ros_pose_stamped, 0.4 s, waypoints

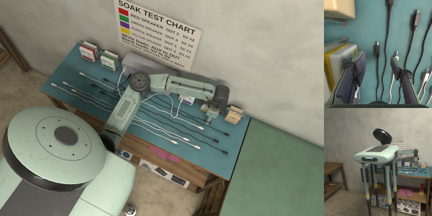R 682 -346 64, 0 -3 -100, -100 -6 0, 52. Base. Camera 87 -270 1225, 41 13 -90, 44 -90 7
pose: {position: {x: 0.6819, y: -0.3458, z: 0.0642}, orientation: {x: 0.728, y: -0.685, z: 0.012, w: 0.009}}
gripper: {position: 0.0520}
base: {forward: 0.0000, left: 0.0000, turn_left: 0.000}

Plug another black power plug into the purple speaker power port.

pose: {position: {x: 0.6819, y: -0.3456, z: 0.0505}, orientation: {x: 0.729, y: -0.685, z: 0.012, w: 0.010}}
gripper: {position: 0.0200}
